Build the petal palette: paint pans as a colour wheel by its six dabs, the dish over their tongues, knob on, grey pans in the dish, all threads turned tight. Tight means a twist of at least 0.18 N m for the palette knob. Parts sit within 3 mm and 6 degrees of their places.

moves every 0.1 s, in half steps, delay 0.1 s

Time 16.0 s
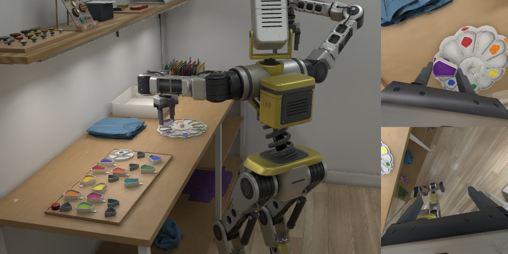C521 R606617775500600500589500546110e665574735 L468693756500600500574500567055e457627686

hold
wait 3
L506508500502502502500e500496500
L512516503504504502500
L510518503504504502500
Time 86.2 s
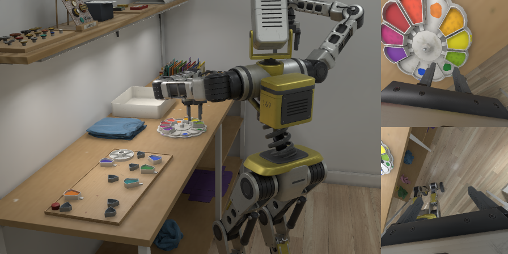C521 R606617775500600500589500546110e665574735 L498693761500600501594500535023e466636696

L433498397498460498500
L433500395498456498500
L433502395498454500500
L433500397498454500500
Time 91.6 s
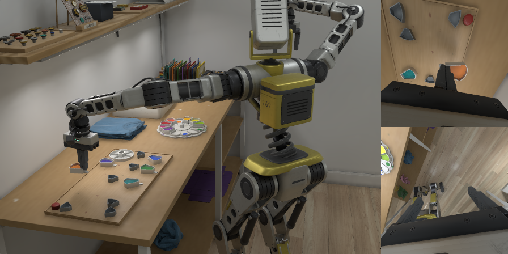C521 R606617775500600500589500546110e665574735 L405680617499600500408500539000e470609594

L552500612500516498500
L554502612502518498500
L554500612502518500500
L554500612500518500500
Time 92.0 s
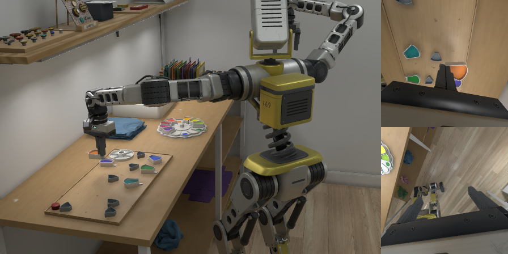C521 R606617775500600500589500546110e665574735 L418679644499600500414500552000e469608596

L554500612500520498500
L554500610500520498500
L552500610502520500500
L552502612502520500500
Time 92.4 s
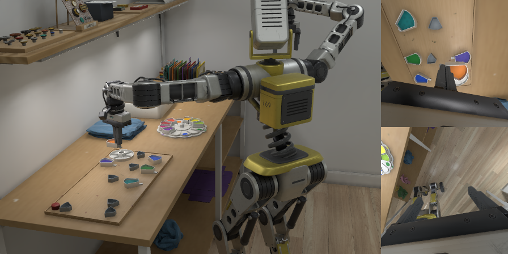C521 R606617775500600500589500546110e665574735 L428679666500600500422500563000e462611602

L554502612500520500500
L554500610500522500500
L552498610500522500500
L552500612500520500500
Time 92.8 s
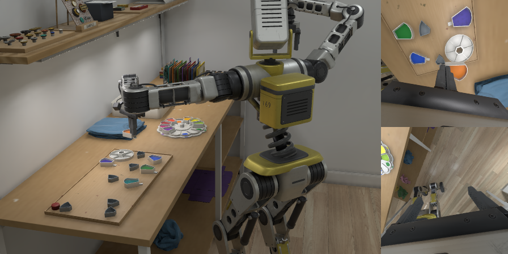C521 R606617775500600500589500546110e665574735 L441679693500600500435500576000e450623622

L552500612502520500500e474534604
L552500610502520500500e484528609
L552498610500520500500e494528616
L554502610500520498500e504526617
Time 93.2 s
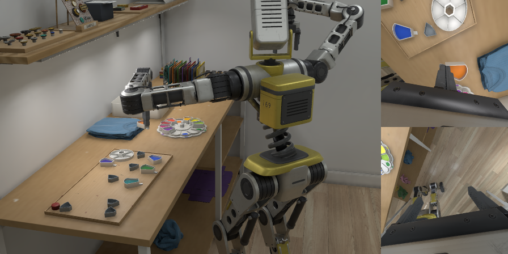C521 R606617775500600500589500546110e665574735 L452679718500600500447500585000e446631647

L554500612502520500500e514518617
L554500612502520500500
L554500612500520500500
L554500610500518500500
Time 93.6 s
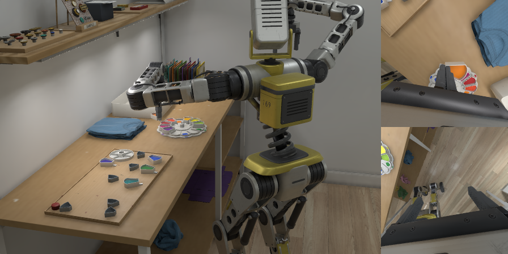C521 R606617775500600500589500546110e665574735 L464679743500600499460501592000e451634673

L554500610502518500500
L552500612502518500500
L552504612502516500500
L552512608502516500500
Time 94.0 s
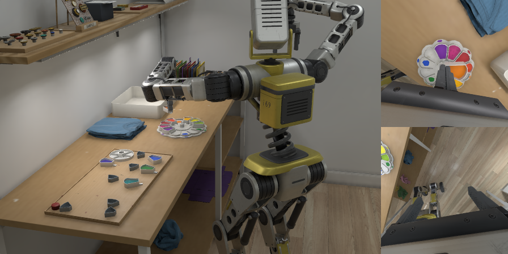C521 R606617775500600500589500546110e665574735 L475680767500600499472501596000e465633696

L544532591502514500500
L531550570502510500500
L515552539502506500500
L505542514502504500500
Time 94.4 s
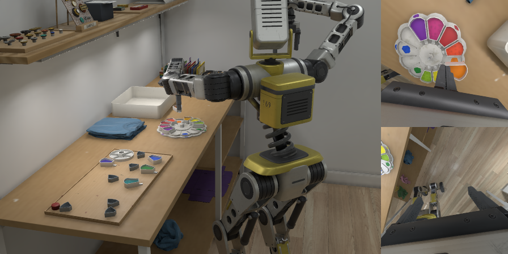C521 R606617775500600500589500546110e665574735 L483688782500600499480501598000e482633710

L498526504
hold
hold
hold
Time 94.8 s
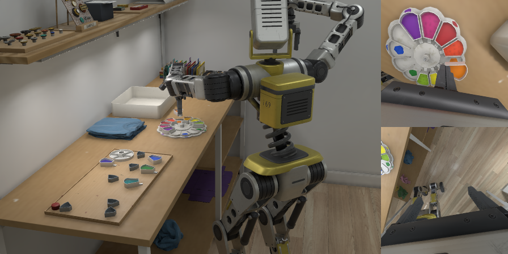C521 R606617775500600500589500546110e665574735 L483691783500600500481500598000e483635711

hold
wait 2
L500516500
L500532498500500502500
L500534498
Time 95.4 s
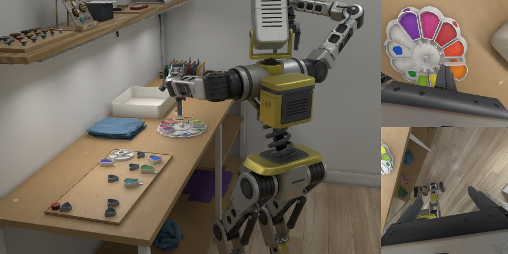C521 R606617775500600500589500546110e665574735 L483694783500600500481500598000e483635711

L500528500
L500522502
L500516502
L500512502
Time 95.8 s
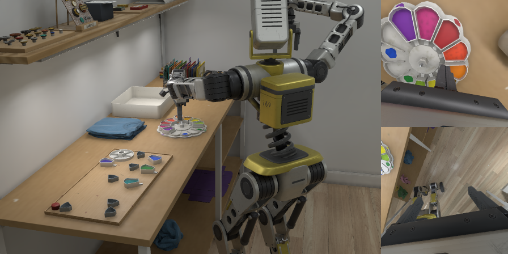C521 R606617775500600500589500546110e665574735 L483700783500600500481500598000e485638711

L500510500
L500508500
L500508500
hold
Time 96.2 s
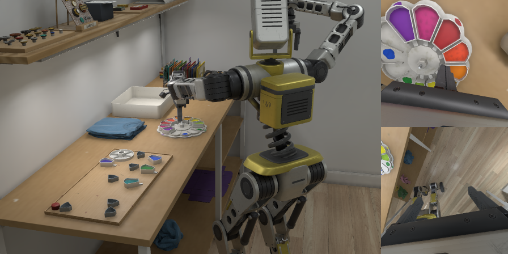C521 R606617775500600500589500546110e665574735 L483701782499600500481500598000e485639711

hold
hold
L500504502500500500512
hold
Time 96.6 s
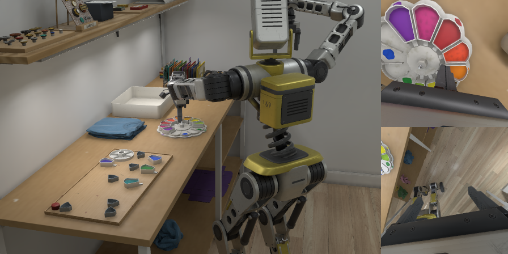C521 R606617775500600500589500546110e665574735 L483702783499600500481499598012e485639711

hold
hold
L498488498e490488497
L498468496500498500500
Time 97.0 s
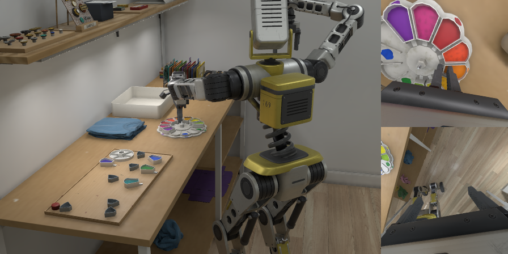C521 R606617775500600500589500546110e665574735 L483701783499600500481500598012e485638711

L493458479500494498500
L488466449500488498500
L479476424500482500540
L473488402500478500540
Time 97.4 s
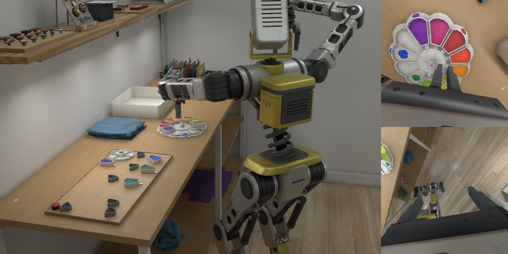C521 R606617775500600500589500546110e665574735 L480694773499600501473499596021e471638701

L470494388500474500540
L467500379498470498514e425508392
L467502379498466498500e438500391
L469502379498464500500
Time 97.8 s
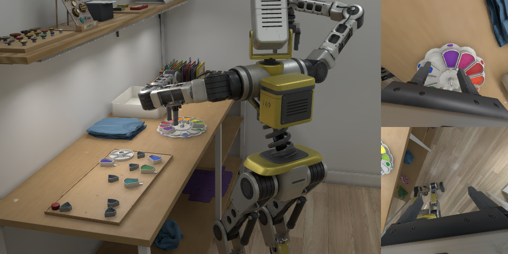C521 R606617775500600500589500546110e665574735 L474693751500600501455499590065e458640684

L469500379498464500500
L467500379498464498500
L467502379500462498500
L469502379500462500500
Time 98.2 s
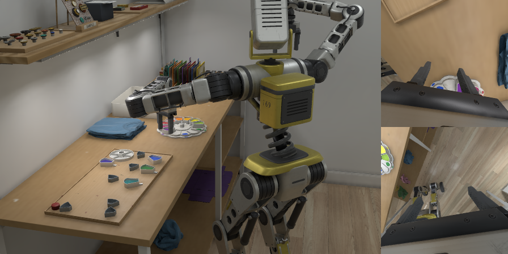C521 R606617775500600500589500546110e665574735 L467693725500600501433499574065e449639658

L468500381498462500500
L466500381498462498500
L466500381498462498500
L468500381500462500500
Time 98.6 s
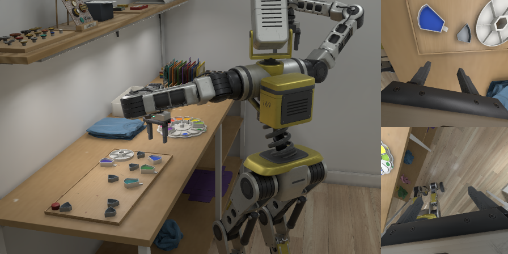C521 R606617775500600500589500546110e665574735 L459693695500600500413500548065e450626624

L468500381500462500500
L466500381498464500500e555424404
L466500381498464500500e562430418
L468500381500466500500e569434427
